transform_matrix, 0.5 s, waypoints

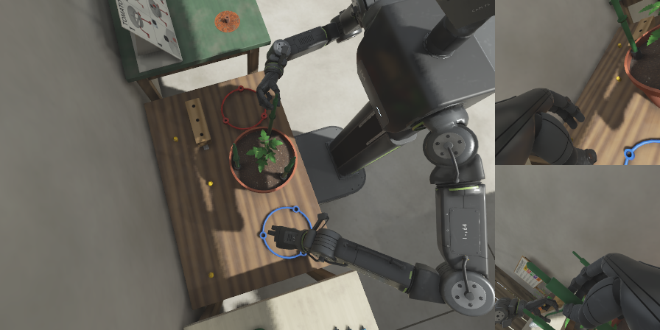R 368 -98 451, -10 99 1, 99 10 0, 9, tips 13 27 104, 20 49 105, 6 49 105, -9 35 47, -18 35 43. L 455 291 339, 0 -1 -100, -89 46 0, 36, tips 12 -15 105, 20 -64 105, 5 -63 105, -8 -34 56, -18 -33 50. Base. Camera 561 260 1267, -6 -23 -97, -96 29 -1
right matrix: 0.000 0.994 -0.105 0.368 -0.008 0.105 0.994 -0.098 1.000 0.001 0.008 0.451; gripper: 0.009; thumb: 0.013 0.027 0.104; index: 0.020 0.049 0.105; middle: 0.006 0.049 0.105; ring: -0.009 0.035 0.047; little: -0.018 0.035 0.043
left matrix: -0.464 -0.886 -0.002 0.455 -0.886 0.464 -0.006 0.291 0.006 -0.001 -1.000 0.339; gripper: 0.036; thumb: 0.012 -0.015 0.105; index: 0.020 -0.064 0.105; middle: 0.005 -0.063 0.105; ring: -0.008 -0.034 0.056; little: -0.018 -0.033 0.050
base: 0.000 0.000 0.000

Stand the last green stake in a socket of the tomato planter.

right matrix: 0.000 0.995 -0.104 0.367 -0.007 0.104 0.995 -0.099 1.000 0.000 0.007 0.416; gripper: 0.000; thumb: 0.015 0.045 0.098; index: 0.019 0.042 0.102; middle: 0.004 0.038 0.099; ring: -0.009 0.036 0.047
left matrix: -0.465 -0.886 -0.003 0.455 -0.885 0.465 -0.006 0.291 0.006 0.000 -1.000 0.339; thumb: 0.012 -0.015 0.104; ring: -0.008 -0.034 0.055
